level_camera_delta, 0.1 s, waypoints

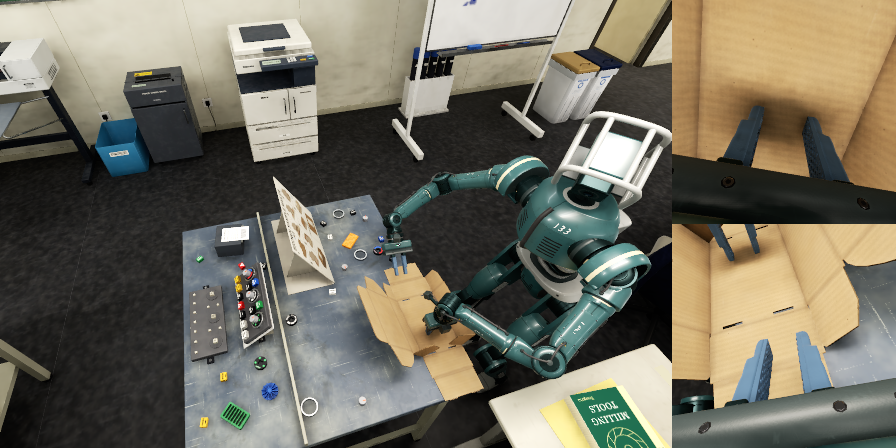R 267 1181 840, 16 61 -78, -98 0 -20, 25. L 370 1232 618, -1 100 8, 96 -2 28, 40. Base. Camera 2009, 1 73 68, 100 -1 0

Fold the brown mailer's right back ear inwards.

R492504510490502498500 L500514501500500500500 B500501500
